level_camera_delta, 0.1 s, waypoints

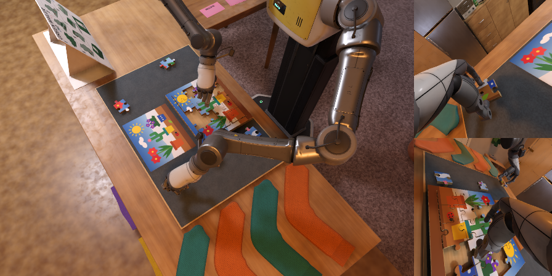R 9 1005 755, 1 100 0, -17 0 -98, 30, tips 14 19 122, 16 83 124, 7 47 80, -11 43 71. L -91 1001 378, -1 100 0, 92 1 40, 26, tips 15 -21 122, 17 -78 124, 7 -49 68, -11 -46 61. Base. Camera 1896, 0 87 49, 100 0 0

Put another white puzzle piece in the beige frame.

R446501557501570501501t500500501i500500500m500500500r500501500 L504499514500500500485t501488497i502511497m500500500r500500501 B501501500
